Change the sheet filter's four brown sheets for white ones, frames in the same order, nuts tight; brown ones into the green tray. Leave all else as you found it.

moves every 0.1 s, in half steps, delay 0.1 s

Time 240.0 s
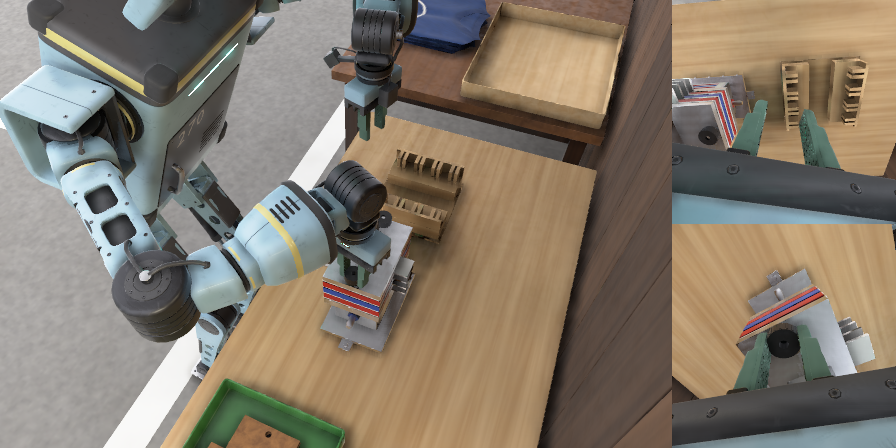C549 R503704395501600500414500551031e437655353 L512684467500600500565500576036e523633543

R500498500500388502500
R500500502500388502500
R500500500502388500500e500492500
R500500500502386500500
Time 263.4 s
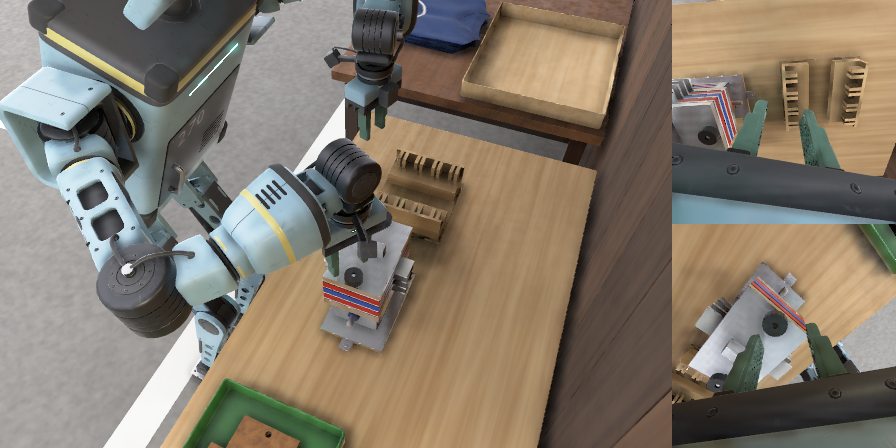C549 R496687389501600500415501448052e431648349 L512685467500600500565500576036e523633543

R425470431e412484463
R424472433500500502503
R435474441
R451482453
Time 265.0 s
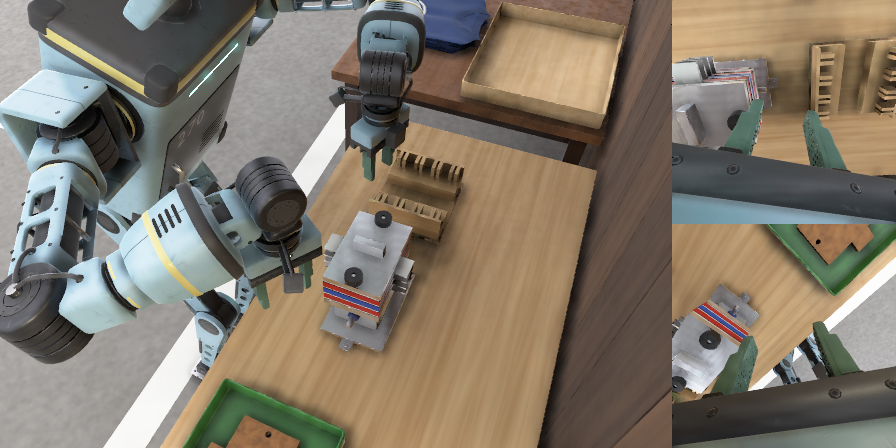C549 R477679371500600500415500448060e408645341 L515692441499600501565500576044e520638515

L510524424
L507512457
L503504484498500500503
L500500498
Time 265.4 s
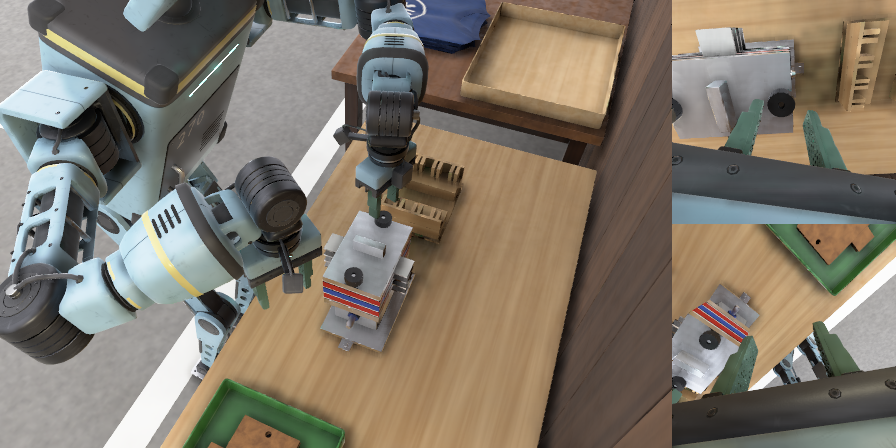C549 R477679371500600500415500448060e408646341 L517697427500600500565500576044e516640504

hold
hold
hold
L500516500
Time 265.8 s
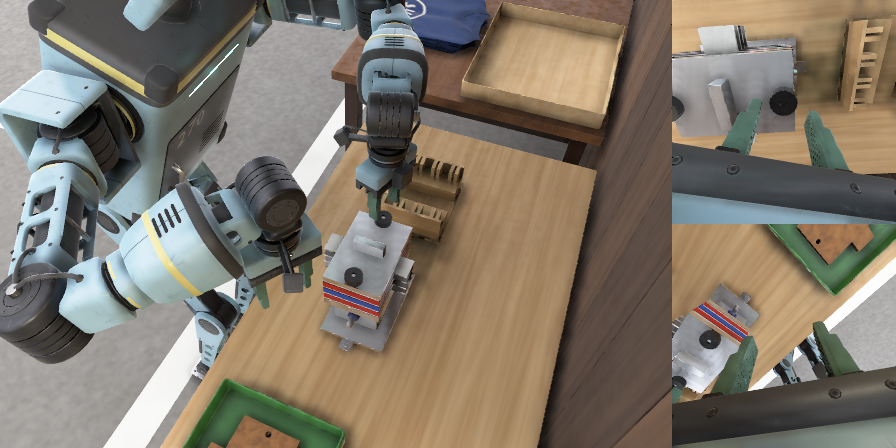C549 R477679371500600500415500448060e408646341 L517697427500600500565500576047e516641505

L500534500
L500544500
L500538500
L500526500
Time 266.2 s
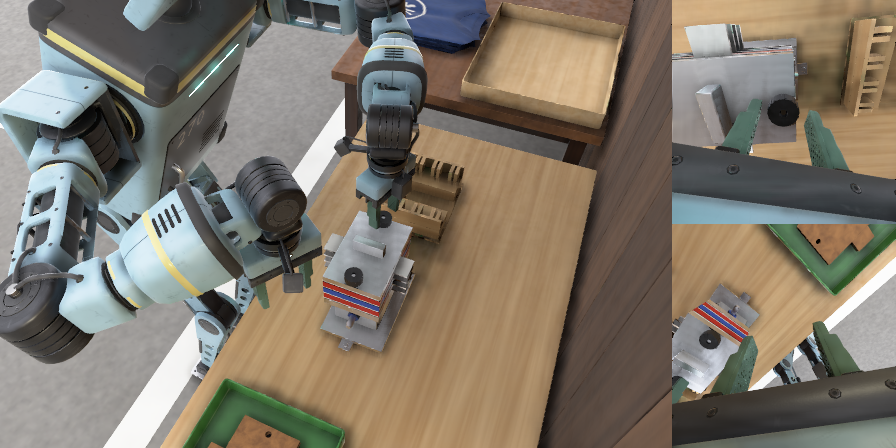C549 R477679371500600500415500448060e408646341 L517705427500600500565500576047e517645504

L500514500
hold
L500502500
L500500500500500500465
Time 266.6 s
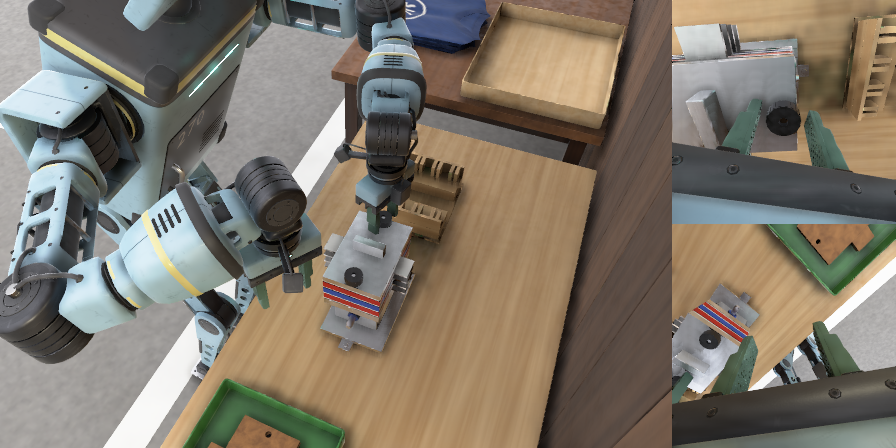C549 R477679371500600500415500448060e408646341 L517706427500600500565500576047e517646504

hold
hold
hold
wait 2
L500500500500522498500
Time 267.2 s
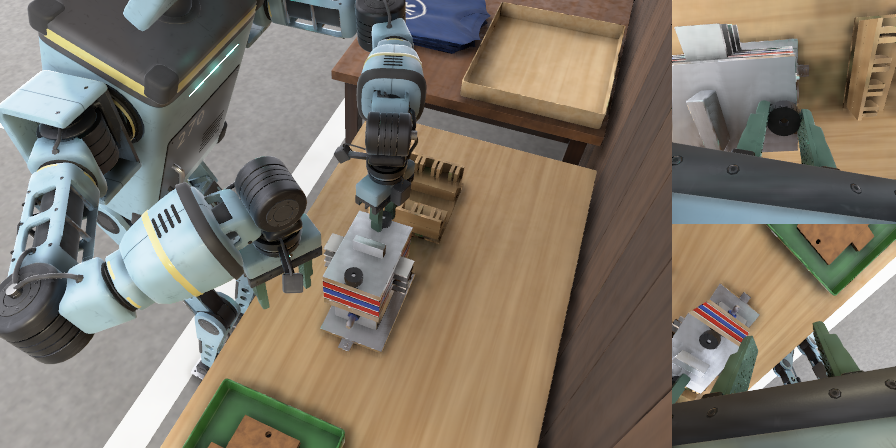C549 R477679371500600500415500448060e408646341 L516706427500600500565500576030e517646504

L500500500500544498500
L500500502502556500500e498496498
L500500500500484500500
hold
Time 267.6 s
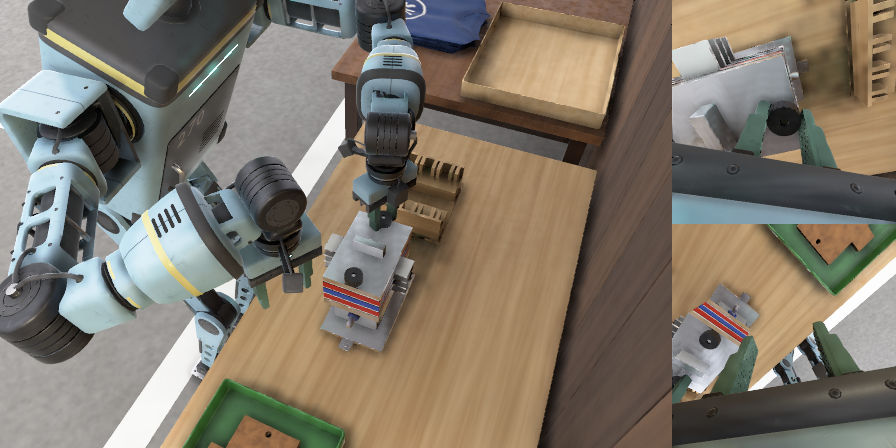C549 R477679371500600500415500448060e408645341 L516706427500600500576500565032e517646504

hold
hold
hold
L500500500500498500515
hold
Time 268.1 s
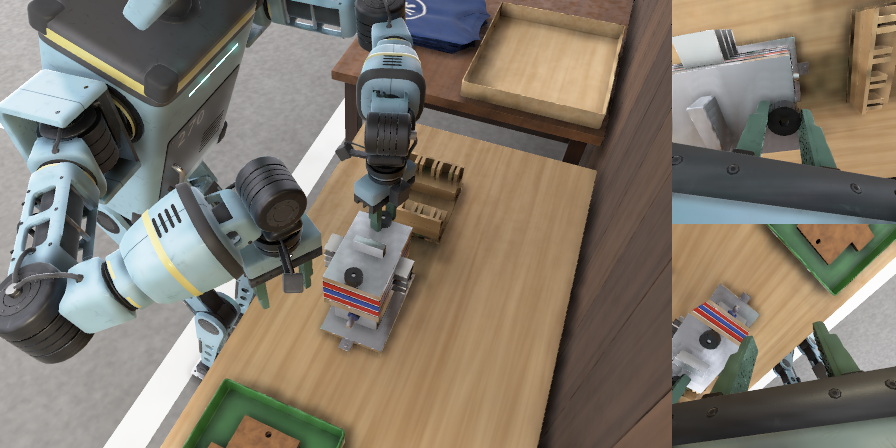C549 R477679371500600500415500448060e408645341 L517706427500600500571500570031e517646504

hold
hold
hold
hold
L500488500
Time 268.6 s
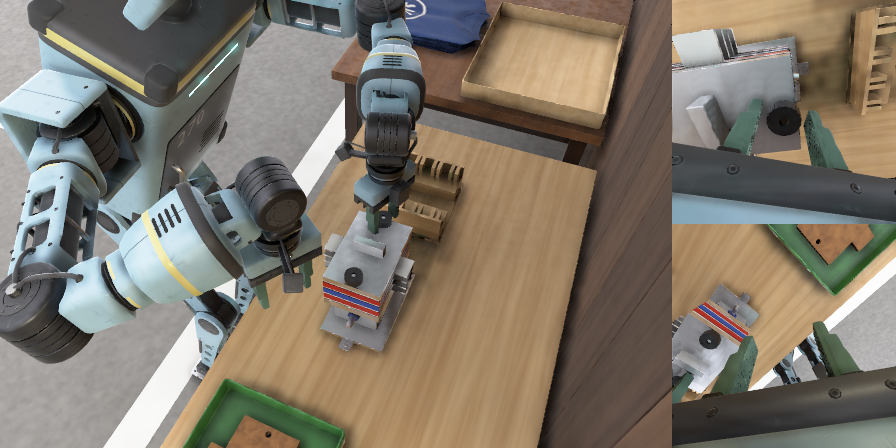C549 R477679371500600500415500448060e408645341 L517706427500600500571500571046e517646504

L500460500
L500434510500500500503
L497422534
L494430560500500500506
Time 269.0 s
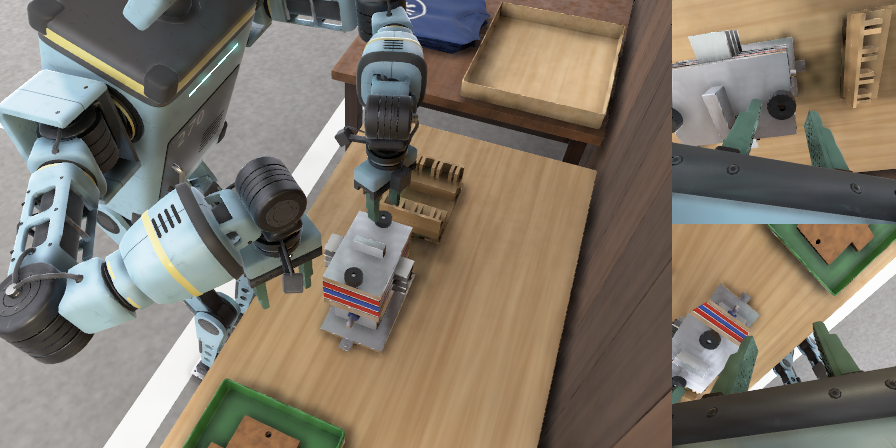C549 R477679371500600500415500448060e408645341 L516692432501600500571500571053e518640508

L492448584
L491466600500500500505e523476595
L492472607e518480600
L491474600e511486594
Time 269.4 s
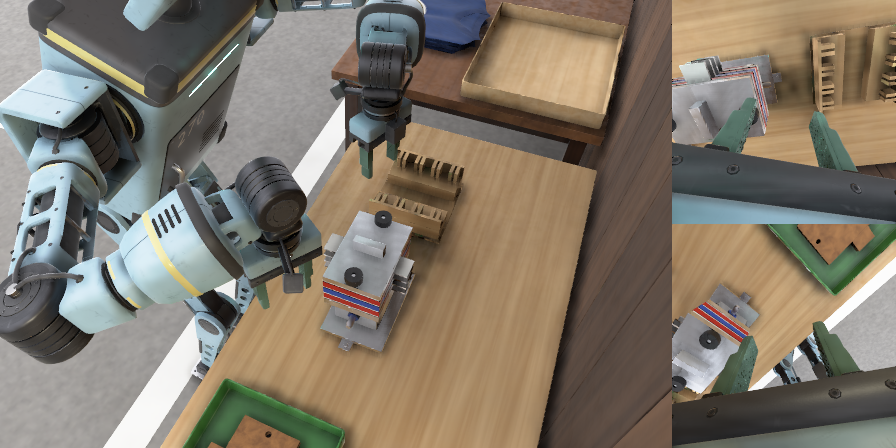C549 R477679371500600500415500448060e408646341 L514685451501600499571500571057e522635528

L492478584e504490577
L494486560
L496494530
L501498506502500500503
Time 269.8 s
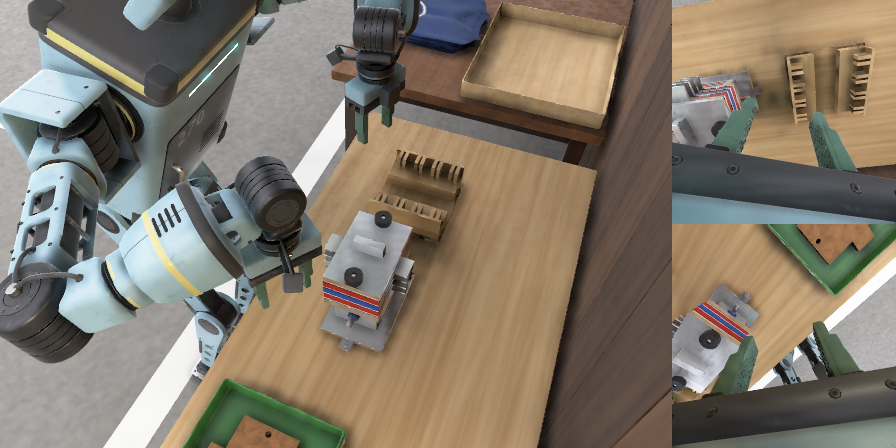C549 R477679371500600500415500448060e408646341 L513681464501600499571500571057e523633541

hold
hold
hold
hold
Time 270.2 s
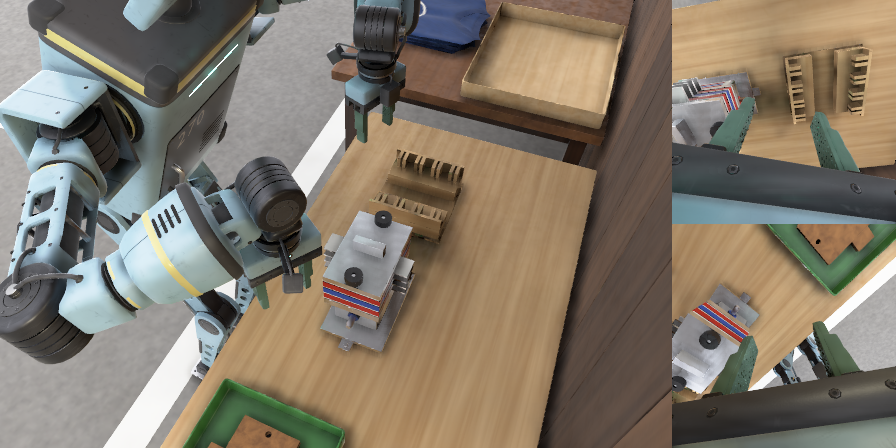C549 R477679371500600500415500448060e408645341 L513681464501600500571500571060e523633540

hold
hold
hold
hold
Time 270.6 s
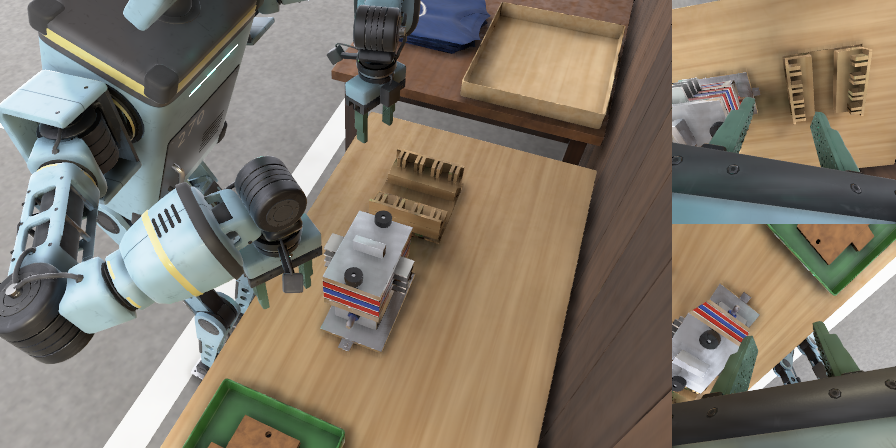C549 R477679371500600500415500448060e408645341 L513681464501600500571500571060e523633540

hold
hold
hold
hold
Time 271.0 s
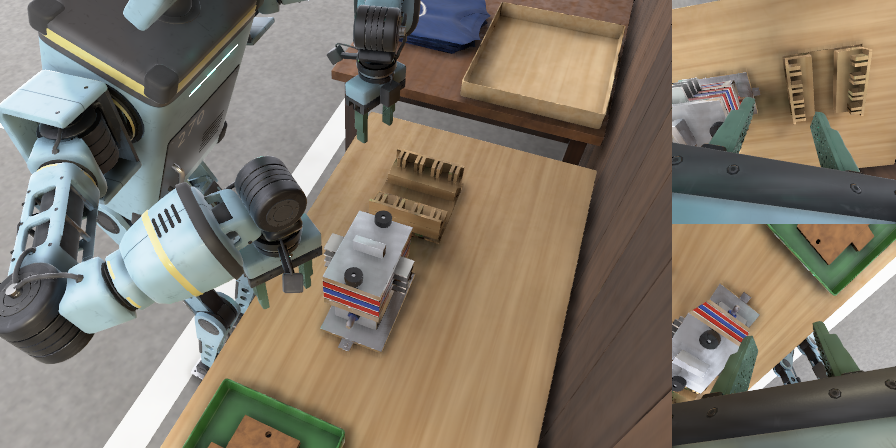C549 R477679371500600500415500448060e408645341 L513681464501600500571500571060e523633540

done
